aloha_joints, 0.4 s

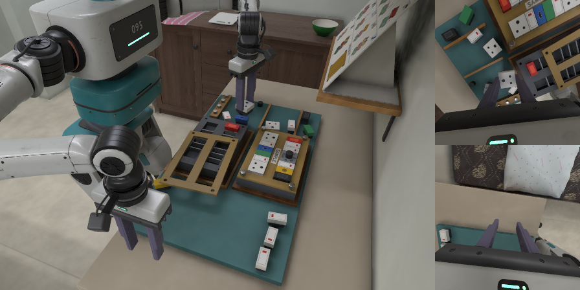R joints 75 79 -73 105 -92 93 -66, 410 -429 100, 1 0 -100, -100 -3 -1, 50. L joints 91 39 -88 110 91 -92 54, 423 146 115, 0 1 -100, -28 -96 -1, 44. Torso joints 352. Base. Camera 683 -689 658, -30 71 -64, 92 39 0
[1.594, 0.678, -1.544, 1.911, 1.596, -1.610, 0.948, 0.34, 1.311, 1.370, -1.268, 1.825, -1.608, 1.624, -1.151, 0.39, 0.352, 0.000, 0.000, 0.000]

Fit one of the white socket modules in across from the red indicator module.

[1.620, 0.547, -1.543, 2.014, 1.635, -1.605, 0.446, 0.26, 1.389, 1.375, -1.356, 1.825, -1.596, 1.608, -1.150, 0.39, 0.352, 0.000, 0.000, 0.000]
